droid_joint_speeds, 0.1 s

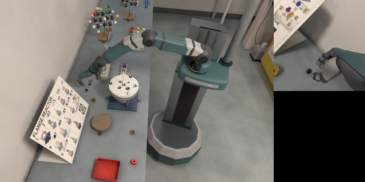R joints 74 69 62 12 0, 279 -706 61, 0 -1 -100, 28 -96 1, 28, tips 15 25 124, 21 68 125, 4 68 125. Torso joints 700. Base. Camera 1173 -94 1173, -65 -17 -74, -31 95 5

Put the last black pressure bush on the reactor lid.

[-0.03, 0.16, -0.13, -0.03, 0.02, 0.71, 0.000, 0.000, 0.000, 0.000, 0.000, 0.000, 0.000, 0.000, 0.000, -0.001, 0.000, 0.000, 0.00]
